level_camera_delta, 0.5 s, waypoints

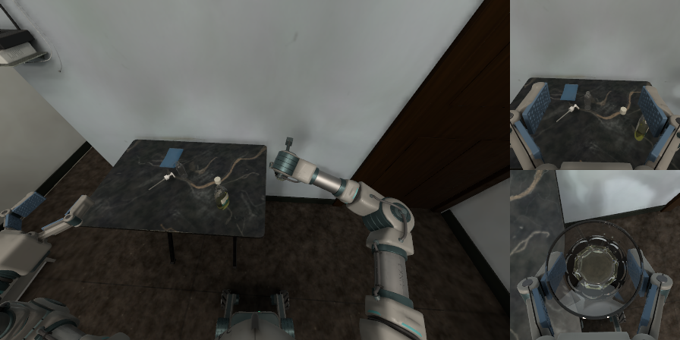R 122 568 470, 13 80 59, 98 0 -21, 74. L -391 306 176, 7 7 99, 100 0 -7, 96. Base. Head 0 51. Camera 1499, 0 78 63, 100 0 0

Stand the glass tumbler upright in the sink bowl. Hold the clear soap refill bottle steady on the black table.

R499500499501500500490 L500500500500500500500 E713464
